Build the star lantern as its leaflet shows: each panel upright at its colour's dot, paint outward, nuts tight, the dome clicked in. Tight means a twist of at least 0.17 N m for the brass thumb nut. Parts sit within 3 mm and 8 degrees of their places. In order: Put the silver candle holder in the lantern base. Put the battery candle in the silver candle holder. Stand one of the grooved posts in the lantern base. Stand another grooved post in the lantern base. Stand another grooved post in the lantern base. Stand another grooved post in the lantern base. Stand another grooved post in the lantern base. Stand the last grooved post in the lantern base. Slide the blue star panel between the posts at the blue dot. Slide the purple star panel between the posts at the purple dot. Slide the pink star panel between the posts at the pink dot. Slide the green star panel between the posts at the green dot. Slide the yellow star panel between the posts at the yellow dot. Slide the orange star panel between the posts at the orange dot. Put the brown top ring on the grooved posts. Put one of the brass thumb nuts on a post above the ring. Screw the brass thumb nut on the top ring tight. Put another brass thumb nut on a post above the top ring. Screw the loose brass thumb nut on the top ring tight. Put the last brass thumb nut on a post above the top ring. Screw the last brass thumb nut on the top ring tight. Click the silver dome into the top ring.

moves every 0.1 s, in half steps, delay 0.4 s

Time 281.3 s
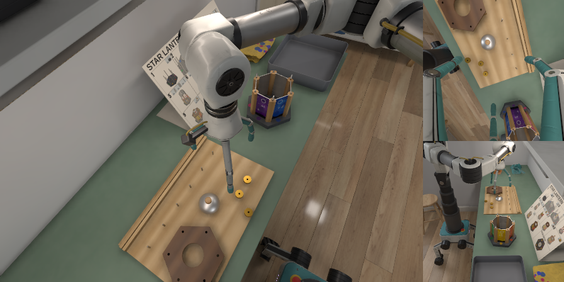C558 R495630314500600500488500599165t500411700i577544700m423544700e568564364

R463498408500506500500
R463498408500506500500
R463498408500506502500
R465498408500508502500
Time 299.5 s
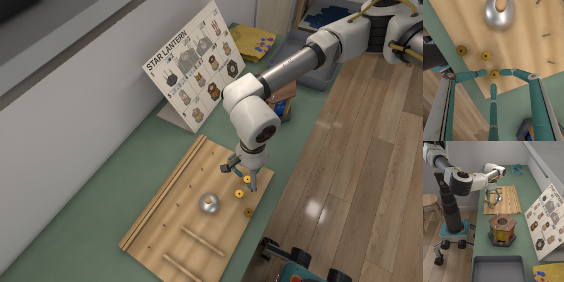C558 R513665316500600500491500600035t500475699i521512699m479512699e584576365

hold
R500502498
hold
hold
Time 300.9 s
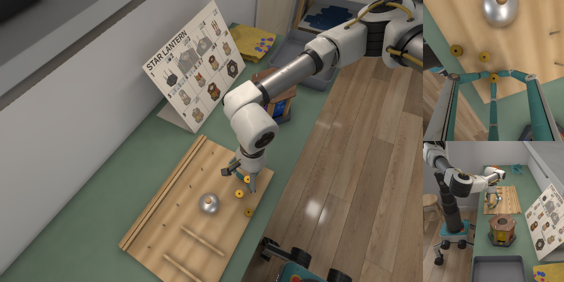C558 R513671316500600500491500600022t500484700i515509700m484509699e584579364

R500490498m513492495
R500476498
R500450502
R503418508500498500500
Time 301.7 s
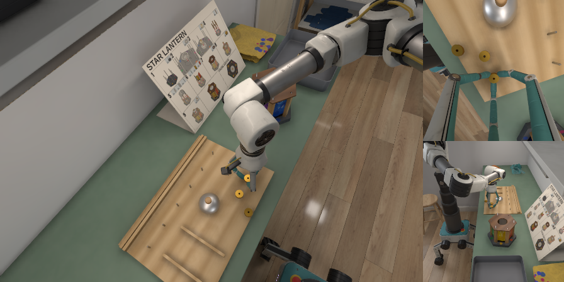C558 R513668316500600500491500600019t500486699i514509699m485509699e585577365

R522386625500476500500
R523400635500474500500
R524420647500474498500
R525442655500474498500
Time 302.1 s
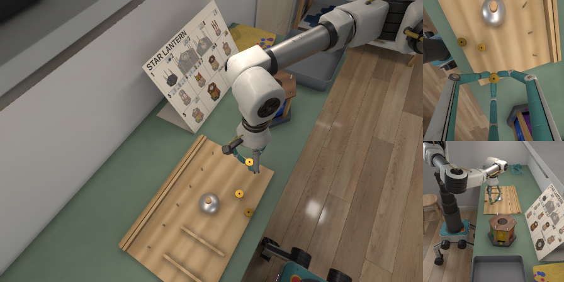C558 R514651325500600500485500599019t500486699i514509699m485509699e592570367

R527464661500474500500
R526482665502474500500e535486495
R528494667502474500500e518488498
R528498665502474500500
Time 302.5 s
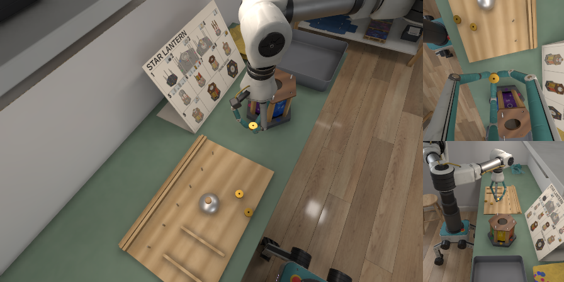C558 R517634347500600500471500596019t500486699i514509699m485509699e604562367

R526500653502476500500
R524500631504480500500
R517506596504484500500
R510516559
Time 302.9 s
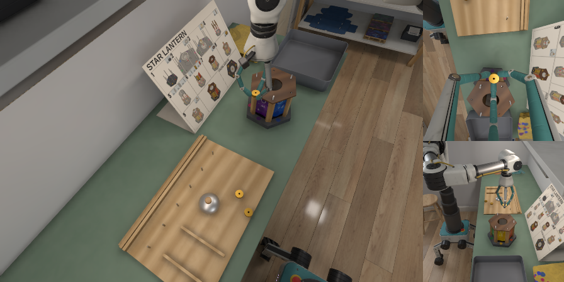C558 R521630374500600499457501590019t500486699i514509699m485509699e610560366

R505518529
hold
hold
hold
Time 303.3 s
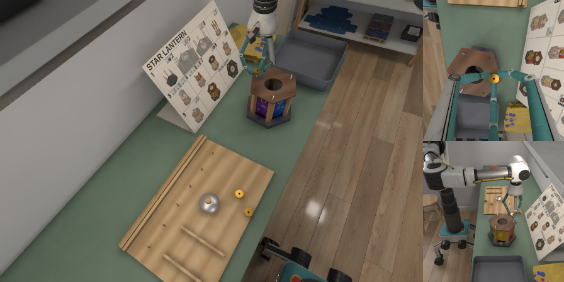C558 R525631397500600499447501585019t500486699i514509699m485509699e609560366

hold
hold
hold
hold
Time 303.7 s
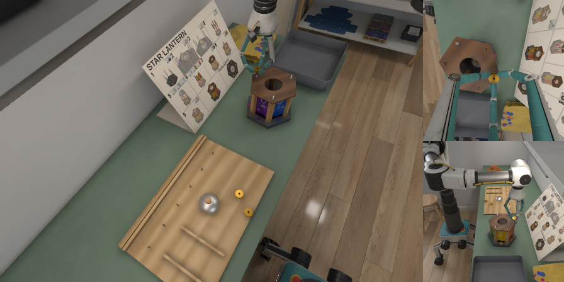C558 R526633401500600500445500584019t500486699i514509699m485509699e608560366

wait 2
R500500496
R499502494
R499504494
hold
R500504496
R502504496t500509497i486492495m514493495
R502504496
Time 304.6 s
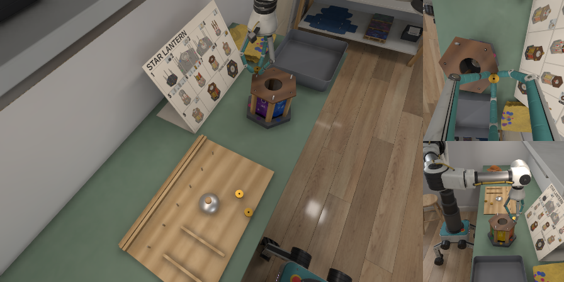C558 R525634401500600500445500584019t500486699i514509699m485509699e608560366

R502502496
hold
hold
R500498496
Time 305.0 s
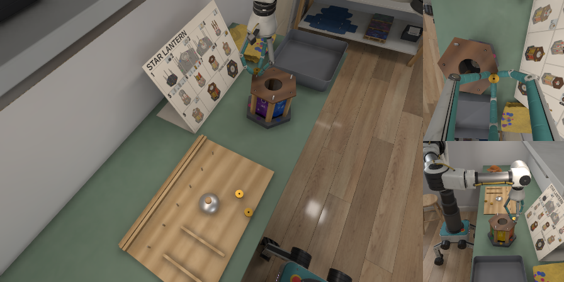C558 R525635401500600500445500584019t500485699i514509699m485509699e608561366

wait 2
R500500498500484500500
R502504498500468500500
R502508498500454500500
R502508496500460500500
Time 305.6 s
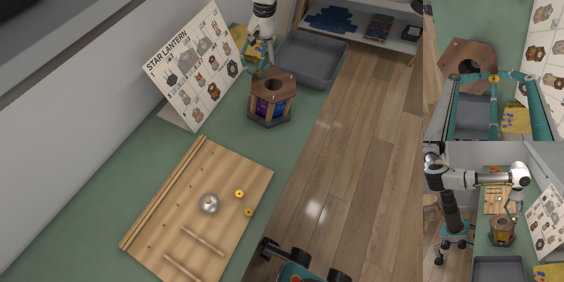C558 R525636401500600500445500584019t500485699i514509699m485509699e608561366

R500504496500512500500
R500500496500572500500
R498496498500618500500
R498496498500638500500
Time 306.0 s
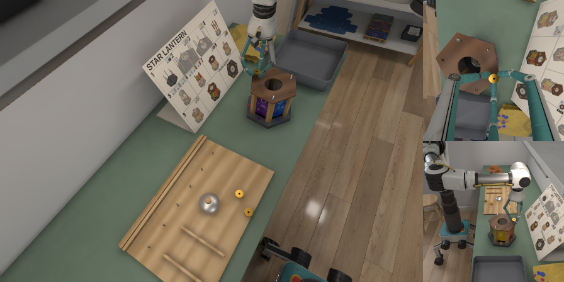C558 R525637401500600500434500575019t500485699i514509699m485509699e608561366

R498496498500644500500e498498500
R498498498500648500500
R500496498502648500500
R500496498502648500500
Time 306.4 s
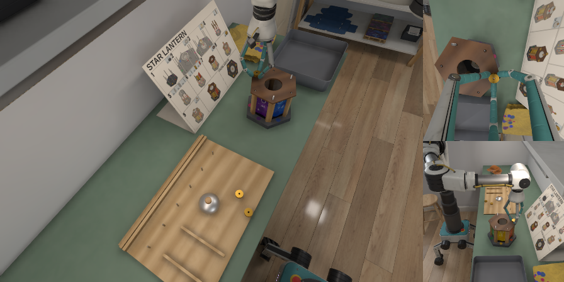C558 R525638401500600500454500589019t500485699i514509699m485509699e608562366

R500496500500648500500
R500496500500648500500
R500496500500648500500
R502496498500646498500
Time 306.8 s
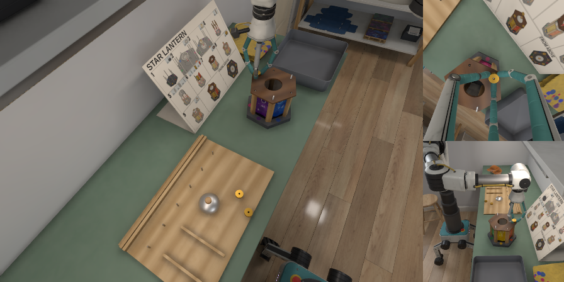C558 R525638401500600500533500594019t500485699i514509699m485509699e608562366

R502496498500646500500e496498502
R502498498500648500500
R502498498500648500500
R504496498500648500500
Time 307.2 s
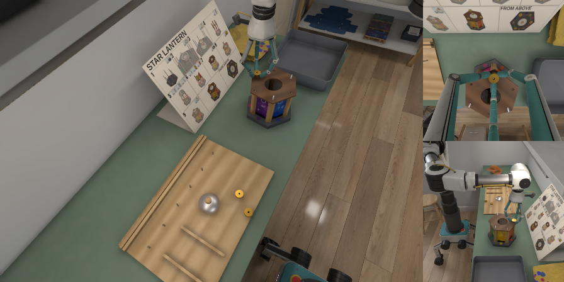C558 R525637401500600500592500539019t500485699i513509699m485509699e608562366

R504496498500648498500
R504496496500648498500
R502496496500648498500
R502496496500646500500e500500500
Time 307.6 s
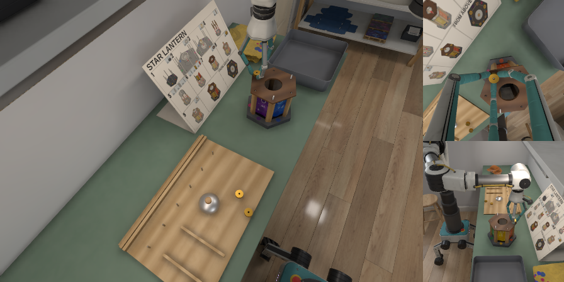C558 R525638402500600500591500458019t500485699i514509699m485509699e608562366

R502496496500646500500
R503496494500648500500
R503498494500648498500
R503498494500648498500
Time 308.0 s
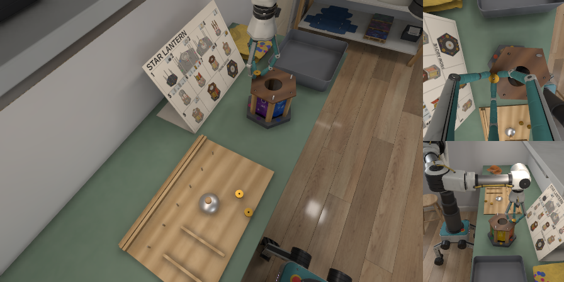C558 R526637402500600500530500405019t500485699i513509699m485509699e608562366

R501498494500648498500
R501496494500648500500e502494500
R501496494500648500500
R501494494500640500500
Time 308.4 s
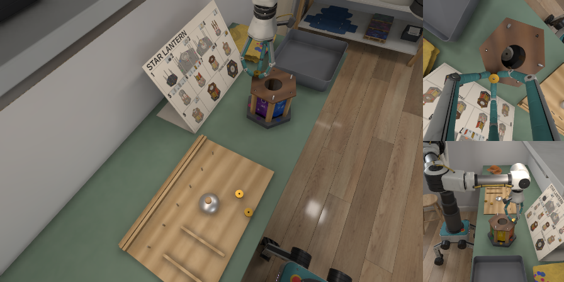C558 R526637401500600500450500413019t500485699i513509699m485509699e608562366

R500494496500602500500t500508498m514491495
hold
hold
hold
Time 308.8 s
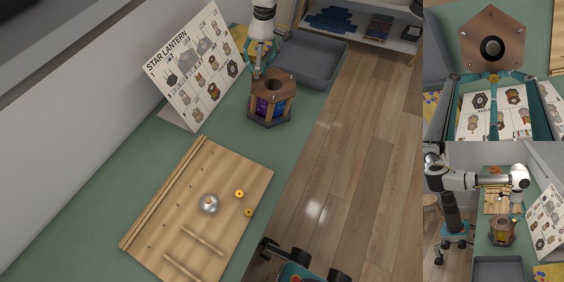C558 R526638401500600500402500478019t500486699i514508699m485510699e608562366

hold
hold
Rt500504499i493496498m506495498
R500496498500496500500t500501500i499500500m500500501
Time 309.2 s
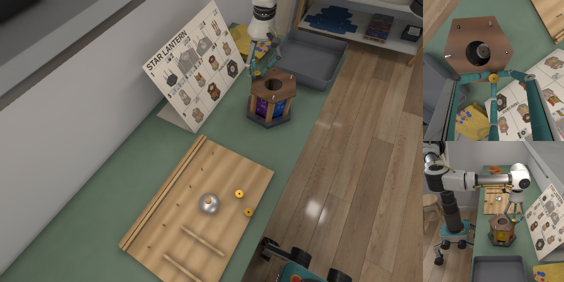C558 R526638401500600500402500522019t500485699i514508699m486509699e608562366

R500496498500490500500t500499500i501500500m499501500
R500496498500480500500t500498500i501501500m499501500
R500496498502440500500t500498499i501501499m498501499
R500496498502398500500t500497500i502501500
R500498498500364500500t500497500i503501500m498501500
R500498498500350500500
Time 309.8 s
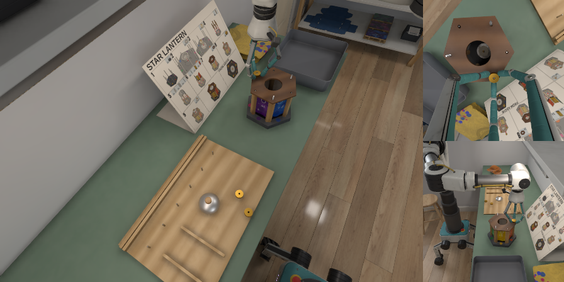C558 R526638401500600500402500519023t500484700i516509700m484510700e608562366

R500498498500344500500t500498500
R500496498500344500500t500498500m499500500
R500496496500344500500
R500496496500344500500m499500500e498496500
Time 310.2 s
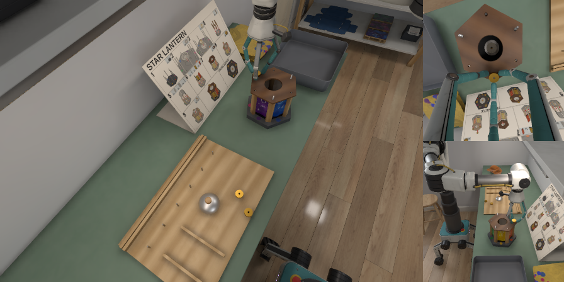C558 R526637401500600500406500465029t500480699i518510700m482511699e608562366

R498498496500344500500
R500496496500342502500
R498496496500342502500
R500496496500344502500
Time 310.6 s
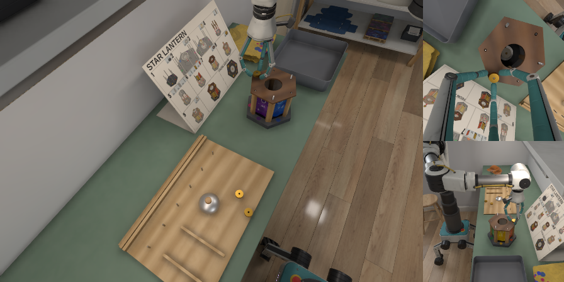C558 R526637402500600500467500406031t500478699i519511700m481511699e608562366

R500496496500344500500
R500498496500344500500
R500498496500342500500
R500498496500344502500e502494500
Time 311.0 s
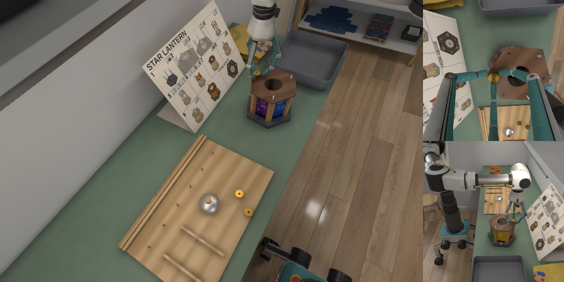C558 R525637401500600500552500415031t500478699i519511700m481511699e608562366

R502496496500344502500
R502496496500344502500
R502496496500342502500
R502496496500342500500
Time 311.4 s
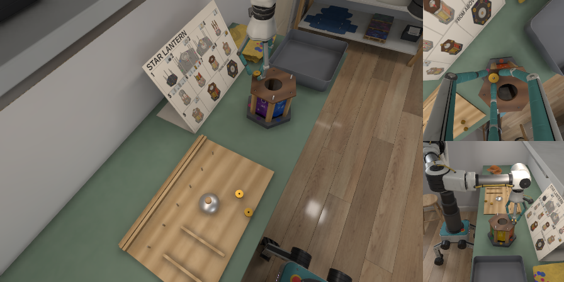C558 R525638401500600500599499486031t500478699i519511700m481511699e607562366

R502496496500344500500
R500496496500344500500
R500498496500344502500
R500498498500342502500
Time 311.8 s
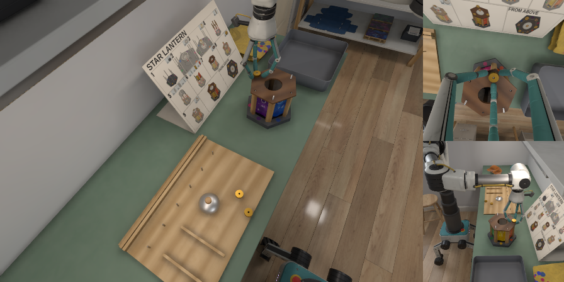C558 R525638401500600500574500567031t500478699i519511700m481511699e608561366

R502498498500344502500
R502498498500352500500e498498500
R502502498500392500500
R500504496
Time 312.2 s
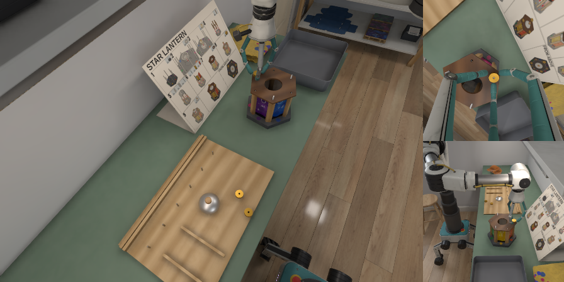C558 R525637401500600500495500600031t500478699i519511700m481511699e608562366

R500506496
R500504496500494500500
hold
hold
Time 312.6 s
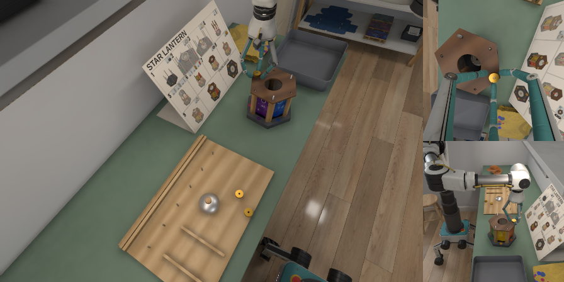C558 R526638401500600500428500570031t500478699i519511700m481511699e608562366

hold
R500494496500502500500t500504501i495497500m503498501
R500488496500504500500
R500488496500506500500t500505500i499500499m504498500
R502490498500516500500t500507499i501501499m505497499
R502492498502556500500m505497500
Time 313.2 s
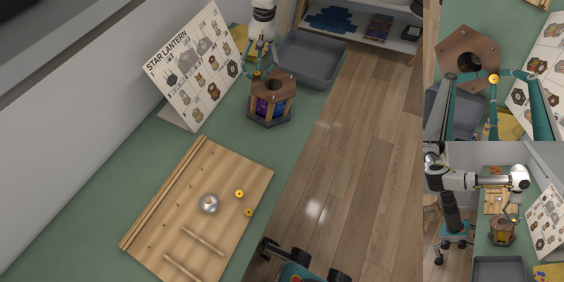C558 R526639401500600500424500565031t500478699i519511700m481511699e608562366

R500494496502600500500t500501500i499499500m501499500
R498496496500636500500t500505498i493496498m505496497
R498496496500650500500t500510496i488493496m510493495
R498498496500656500500t500512496i486493496m513492495
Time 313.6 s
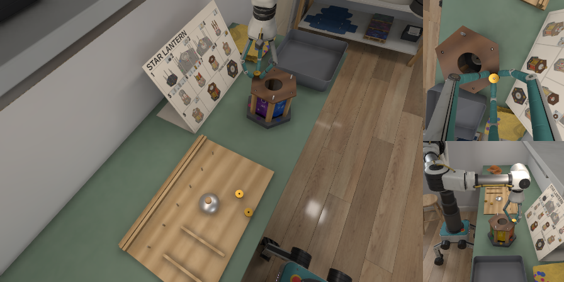C558 R526638401500600500427500568023t500484700i517510699m484509700e608561366

R498496496500658500500i487494496e500498500
R498496498500658500500t500511496m512492495
R500496498500658500500m512491495
R500496500500658498500
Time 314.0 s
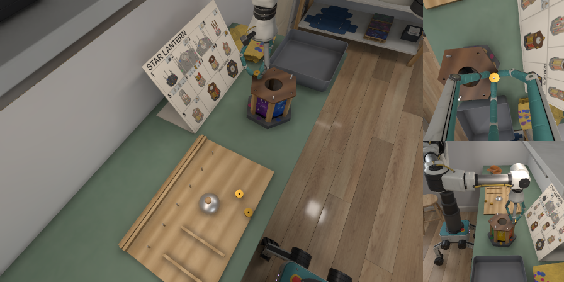C558 R526638401500600500482500598020t500485699i516508699m486508699e608562366

R500496498502658498500
R500498498502658498500
R502496498502658500500
R502496498500658500500e500498500
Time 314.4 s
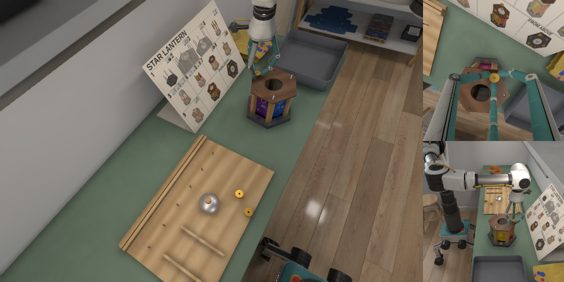C558 R525638401500600499564501577019t500486699i516508699m486508699e608562366

R502496498500658500500
R502496498500658500500
R502498498500658500500
R504498498500658500500m511491496
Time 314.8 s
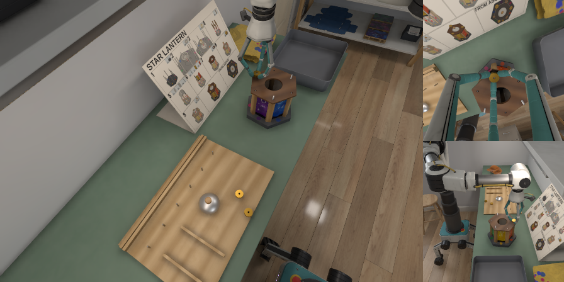C558 R525638401500600500600500499019t500485699i516508699m486508699e608562366

R504496498500658500500
R504496496500658498500
R502496496500658498500e498498500
R502498496500658500500i489493496m513491495
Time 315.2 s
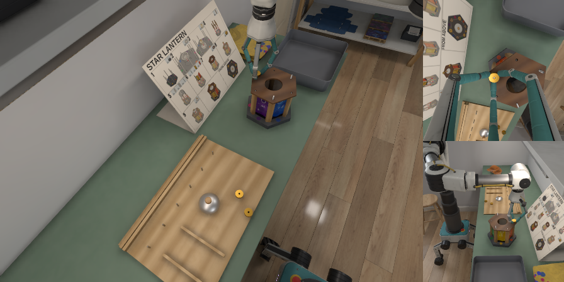C558 R525638401500600500562500422019t500485699i515508699m486508699e608562366

R502496496500658500500
R502496496500658500500
R502498496500658500500
R501498494500658500500
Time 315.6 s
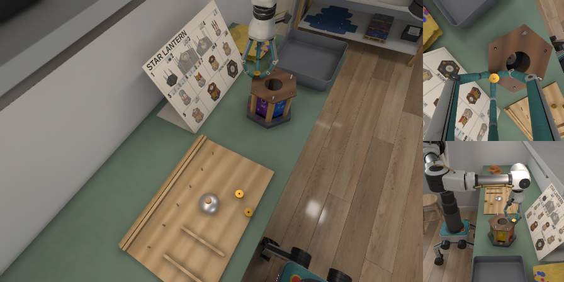C558 R525638402500600500478500402019t500485699i515509699m485507699e608562366

R501498494500650500500
R500496496500608500500
R500496496500560500500
R500496496500524500500t500508498i491494497m510492496
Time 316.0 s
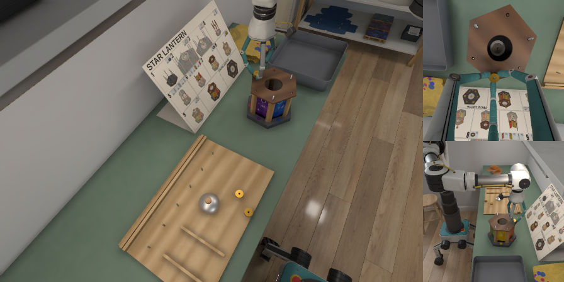C558 R526638402500600500411500455019t500486699i515509699m486508699e608562366

Rt500507499i493496498m508493497
Rt500507498
hold
R500498496500498500500t500504499i496498499m504497499
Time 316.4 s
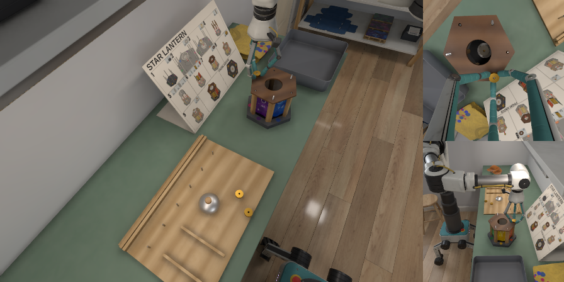C558 R526638401500600500402500521019t500486699i515509699m486508699e608563366

R500498496500496500500t500500501i500499500m501500500
R500498496500492500500t500499500i501500500m499500500
R500498496500488500500t500499500i501501500m499501500
R500498498500462500500t500498500i502501500m498501500e500492500
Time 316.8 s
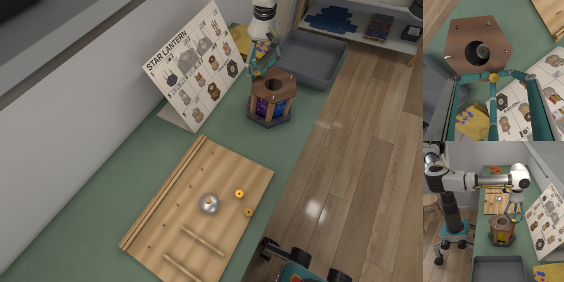C558 R526638401500600500403500524020t500485699i515509699m485507699e608563366

R500496498500418500500t500497500i503501500m498501500
R500496498500378500500t500496500i503501500m497502500
R500496498500354500500t500496500i501501500
R500496498500346500500m499501500
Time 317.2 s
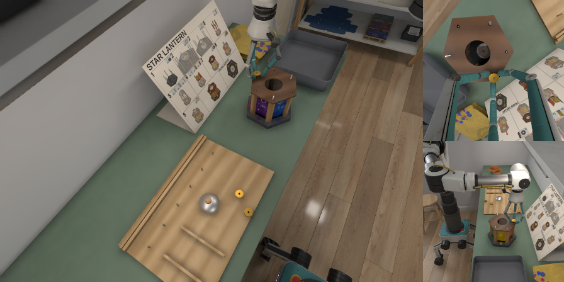C558 R526638401500600500402500521023t500483700i517509699m484508700e608563366

R500496498500344502500
R500496496500344502500
R500498496500344502500
R498498496502342500500
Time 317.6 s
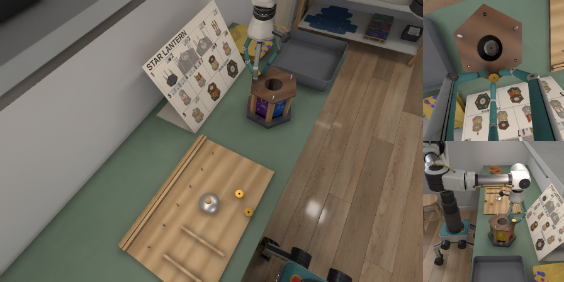C558 R526638401500600500406500466031t500479700i520511699m481510700e608562366

R498498496502342500500
R498496496502342500500e496494502
R500496496500344500500
R500496496500344500500
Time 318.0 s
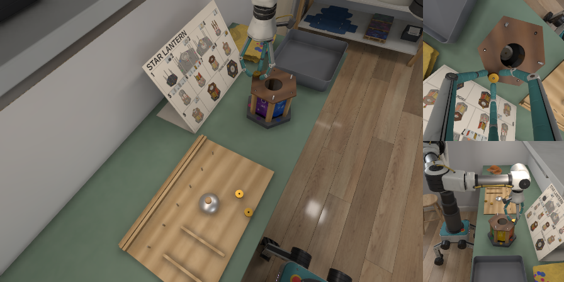C558 R526638401500600499466499406032t500478700i519511699m480511700e608562366

R500496496500344500500
R500498496500342500500
R500496496500342502500
R502496496500342502500
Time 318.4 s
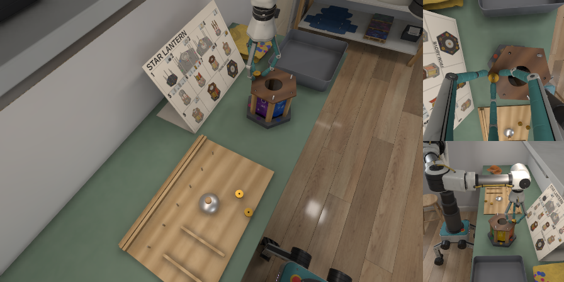C558 R525638401500600500552500414032t500478700i519511699m480511700e608562366

R502496496500342502500
R502498496500344500500
R502498496500344500500
R500498496500344500500e498498500
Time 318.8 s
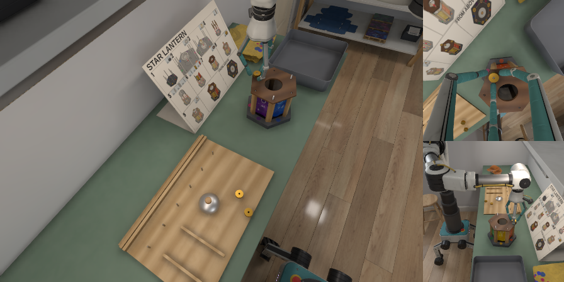C558 R525638401500600500599500485032t500478700i519511699m480511700e608562366

R502496496500342500500
R502496496500342500500
R502496498500342500500
R500498498500344500500
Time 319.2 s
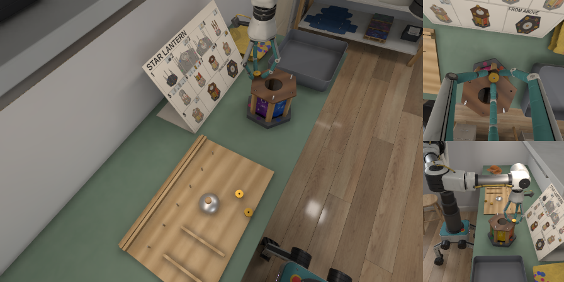C558 R525638401500600500574500567032t500478700i519511699m480511700e608562366

R500496498500344502500
R500496496500370500500
R502496498500416500500
R502498498500460500500
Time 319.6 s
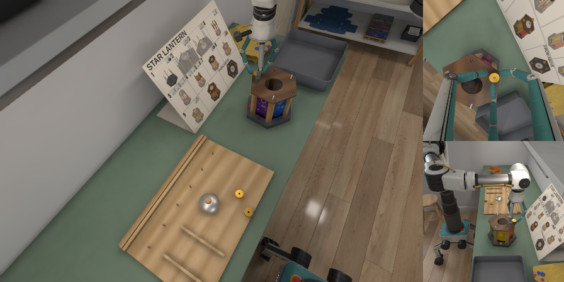C558 R526638401500600500495500600032t500478700i519511699m480511700e608562366

R500498498
hold
R500496496
Rt500504500i498499500m503499500
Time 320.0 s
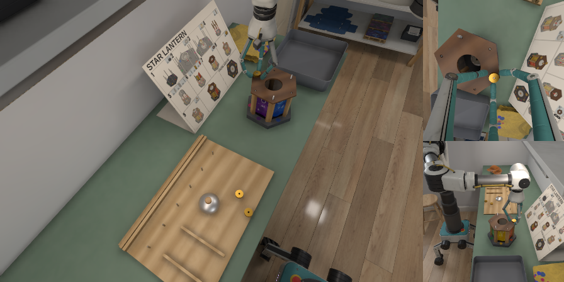C558 R526638401500600500428500569032t500478700i519511699m480511700e608562366

R500496496500502500500t500506500i496498500m505498500
R500496496500504500500t500506500i496498500m505497500
R500496496500506500500t500506500i496498500m505497500
R500496496500516500500t500502500i499500500m501499500
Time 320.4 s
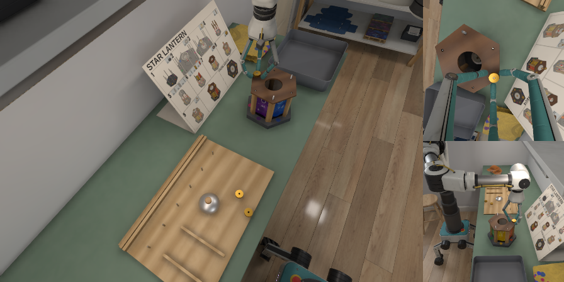C558 R526638401500600500424500565031t500478700i519511699m481511700e608562366

R500496496500556500500t500505498i495497498m506496497e496494502
R500496496500600500500t500509496i489494496m512493495
R500496496500636500500t500512496i485492495m515490494
R500496496500650500500t500511496
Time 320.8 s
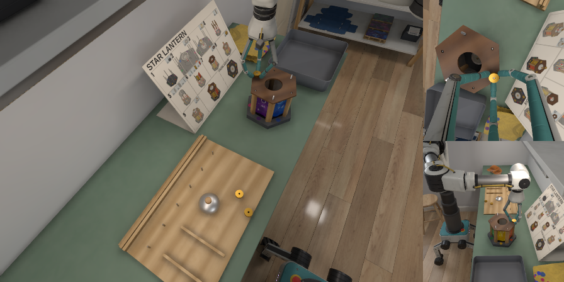C558 R526638401500600500426500567022t500484701i516509700m485509700e608562366

R500496496500656500500i486493495
R498496498500658498500
R498496498500658498500
R500496498500658498500
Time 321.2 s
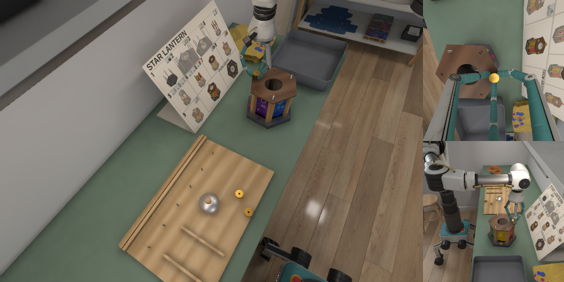C558 R526638401500600500471500596019t500486699i515508699m486509699e608561366

R500496498502658500500e500500500
R500496498502658500500
R500496498502658500500i485494495m513490495
R500496498500658500500
